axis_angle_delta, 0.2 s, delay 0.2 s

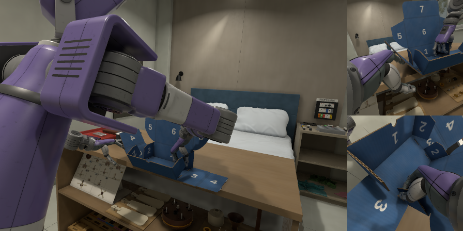R 578 -108 831, 21 -37 -91, 0 93 -38, 0, tips 19 39 124, 21 53 120, 5 48 115, -9 108 120. L 457 185 833, 36 -51 -78, -90 5 -44, 96, tips 21 -10 125, 21 -106 124, 5 -155 100, -17 -145 97. Base. Camera -211 -473 1192, 86 48 -15, 49 -87 6

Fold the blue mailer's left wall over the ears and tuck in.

right position: -0.1 -0.7 -1.5; rotation: -0.83 0.55 0.10 2.9; thumb: -0.8 2.6 -1.2; index: 0.0 -1.1 -0.5; middle: 0.0 -0.3 0.0; ring: 0.4 0.0 0.0
left position: 0.6 -4.9 2.1; rotation: -0.61 0.04 0.79 11.0; thumb: 0.1 0.0 0.0; index: 0.2 0.0 0.0; middle: -0.1 0.2 0.2; ring: 0.0 0.0 0.0
base: 0.0 0.0 0.0
